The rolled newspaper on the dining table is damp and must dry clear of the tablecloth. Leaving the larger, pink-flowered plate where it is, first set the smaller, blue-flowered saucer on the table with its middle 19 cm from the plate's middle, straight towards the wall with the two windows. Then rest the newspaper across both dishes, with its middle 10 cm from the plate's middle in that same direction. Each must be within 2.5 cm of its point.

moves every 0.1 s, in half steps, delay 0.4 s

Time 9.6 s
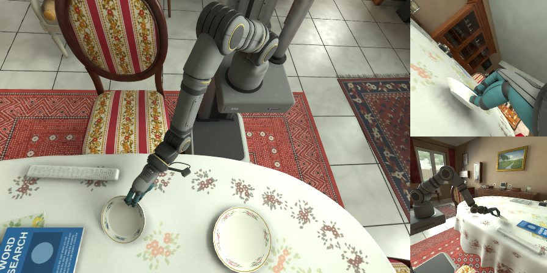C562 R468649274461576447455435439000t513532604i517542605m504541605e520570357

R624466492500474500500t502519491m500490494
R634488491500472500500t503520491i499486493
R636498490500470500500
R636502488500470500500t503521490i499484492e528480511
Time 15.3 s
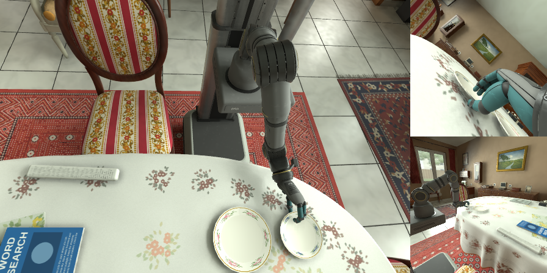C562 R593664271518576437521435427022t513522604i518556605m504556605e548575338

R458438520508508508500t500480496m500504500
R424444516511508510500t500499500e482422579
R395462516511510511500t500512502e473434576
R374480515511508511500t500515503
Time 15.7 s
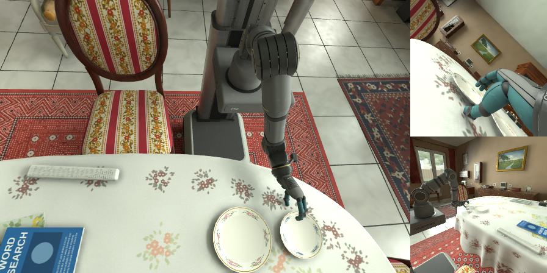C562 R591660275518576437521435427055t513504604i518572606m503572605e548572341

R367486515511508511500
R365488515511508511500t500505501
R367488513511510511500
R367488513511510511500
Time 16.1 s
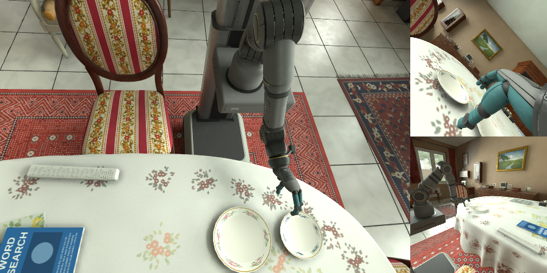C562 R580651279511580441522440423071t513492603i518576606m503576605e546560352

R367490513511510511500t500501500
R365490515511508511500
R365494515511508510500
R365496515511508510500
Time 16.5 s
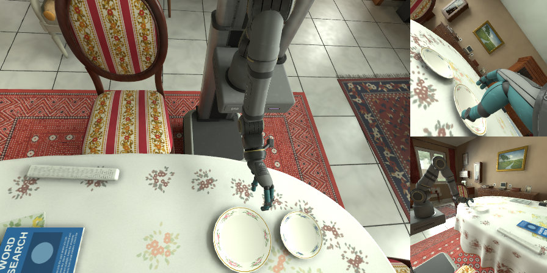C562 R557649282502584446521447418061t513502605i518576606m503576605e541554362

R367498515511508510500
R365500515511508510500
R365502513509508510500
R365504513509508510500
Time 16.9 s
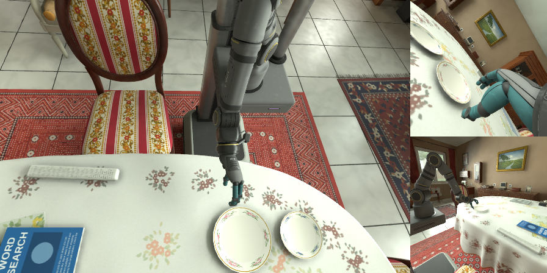C562 R534646284494587452520454414060t513503605i518576606m503576605e538551368

R367504513509508510500
R367506515511510511500
R367508515514510513500
R367508515514512515500e465522499
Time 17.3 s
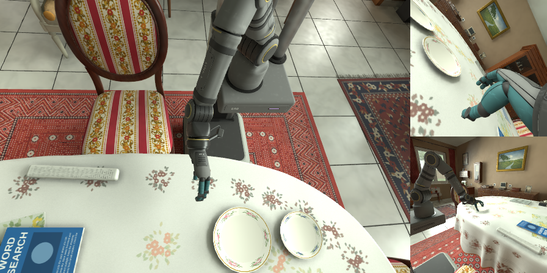C562 R511646287487590458519460410060t513503605i518576606m503576605e532552371

R367508513515512517500e464526497
R367510513515512517500
R369512512514512515500
R369512514514512515500
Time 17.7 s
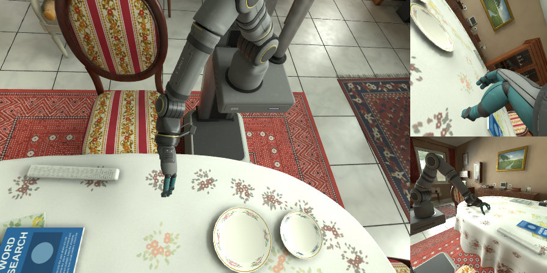C562 R488647290480591464516467407060t513503605i518576606m503576605e526556371

R369512514514512515500
R369514512512510515500
R369516512512510513500
R371516512512510513500
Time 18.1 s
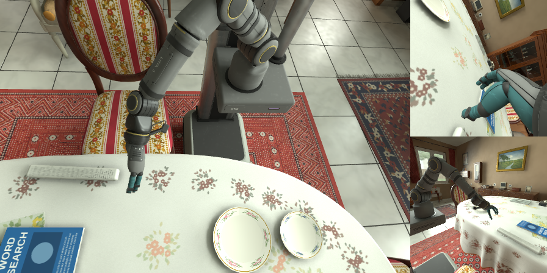C562 R462648293469592475512478403060t513503605i518576606m503576605e517563368

R377516512512510513500
R395514510509508512500
R415512508507506511500
R445508504504504507500
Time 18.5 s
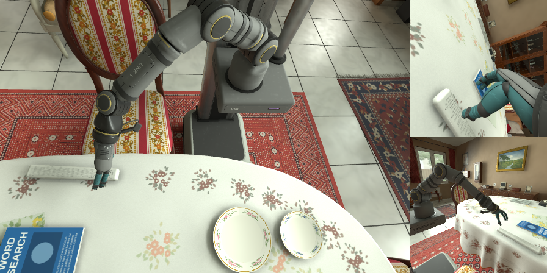C562 R438650297460590485507487401060t513503605i518576606m503576605e511575363

R467506501
R485504500501502502500
hold
hold
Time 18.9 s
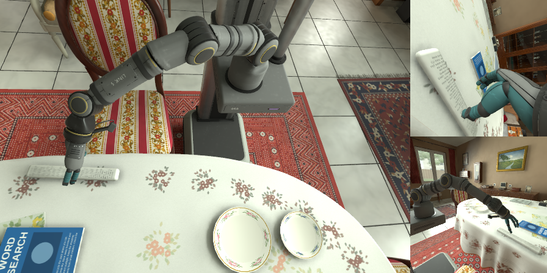C562 R422652299455589492504493400060t513503605i518576606m503576605e506586360

hold
hold
hold
R502516499
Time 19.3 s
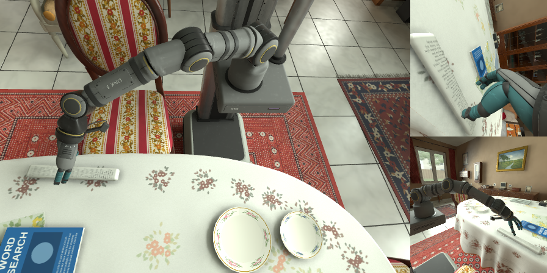C562 R417652299453588493502494400060t513503605i518576606m503576605e504591360

R502530501
R503540503
R503542503
R502540501
R501538502t500501500m500497500
R500534500t500503500i500498500m500495500
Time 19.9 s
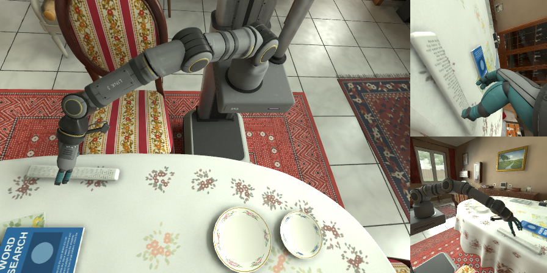C562 R417655299453588493503494400060t513503605i518576606m503576605e504592360

R500528500m500495500
R502520499t500503500i500498500m500495500
Rt500503500i500497500m500495500
R500504500t500503500m500495500
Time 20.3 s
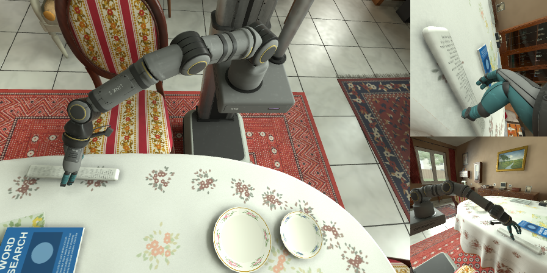C562 R418661300453588493502494400060t513503605i518576606m503575605e503594360

Rt500503500m500495500
Rt500503500i500497500m500495500
Rt500503500m500495500
Rt500504500i500497500m500495500
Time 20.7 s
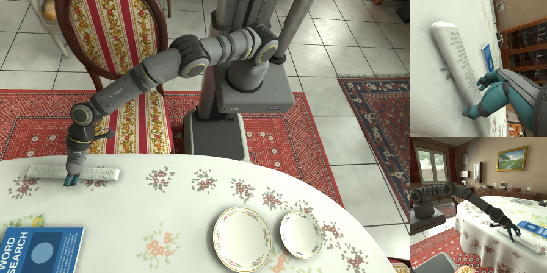C562 R418665300453588493502494400051t513507605i518573606m504568605e503596360

Rt500504500i500496500m500494500
Rt500504500m500499500
Rt500499499i500495499
Ri500494499
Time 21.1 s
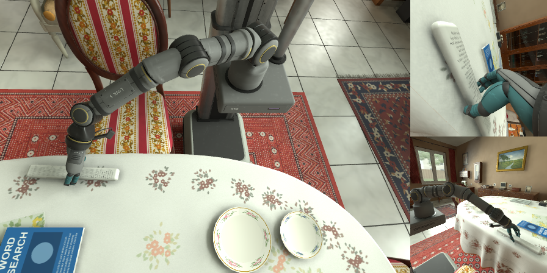C562 R418665300453588493503494400043t513510605i518570606m504562606e502596360

Rt500499500i500494500
hold
R502498499i500496500
R502482499t500505500i500498499m500498499
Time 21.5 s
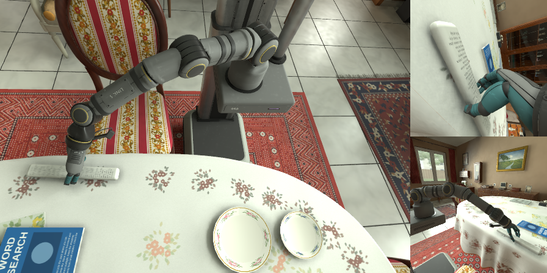C562 R418665300453588493503494400040t513511605i518566606m504562606e502596360

R508462498t500513498i500493498m500495498
R527442491t501521496i500489497m500493498e519434501
R554432484t501522496i499487497m500493498
R586438475i499486497m500492498
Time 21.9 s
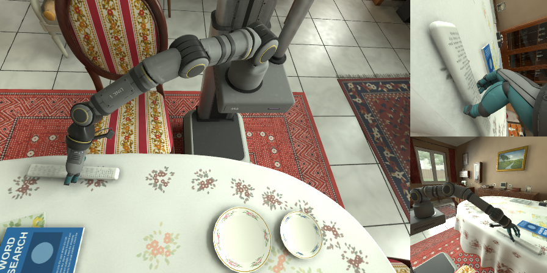C562 R418664300453588493502494400039t513509605i518560606m504561606e503596360

R610452470502498499500t501521496
R622466467
R626476466
R629482465500498500500
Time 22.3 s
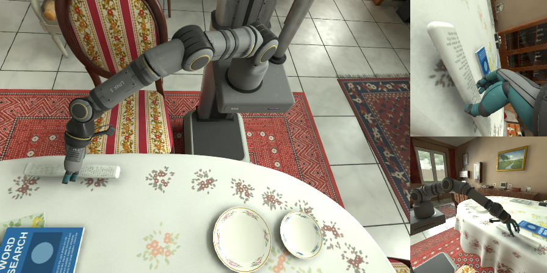C562 R421656299453588493502493400035t513512604i518560605m503560605e505587360

R630488467e553438519
R630494467e546446523
R630498467501498498500e539456523
R629502465501496498500e540464512
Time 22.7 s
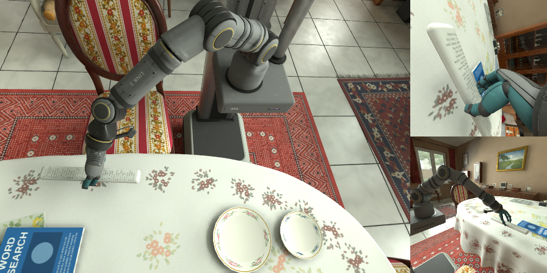C562 R440648293453588493503494400035t513512604i517559605m503560605e516570360

R631506465e564468491
R632510467e589474470
R632512469500498500500
R630510467500498500500
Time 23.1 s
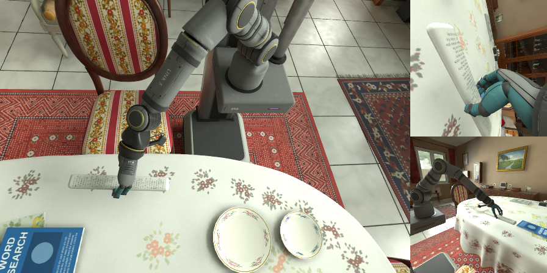C562 R465646286453588493504494400035t513512604i517559605m503560605e525560364

R629506465
R629506465500498500500
R631506465500498500500
R631508465
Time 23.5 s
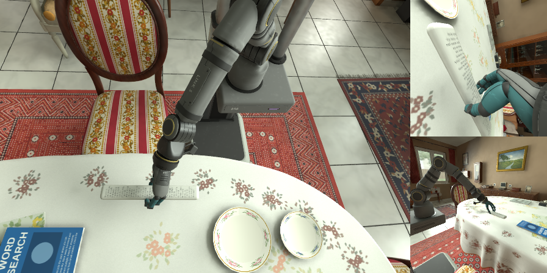C562 R487647281453588492506494400035t513512604i517559605m503560605e542556358

R629508463500498500500
R629506463
R629506463500496500500
R629508465
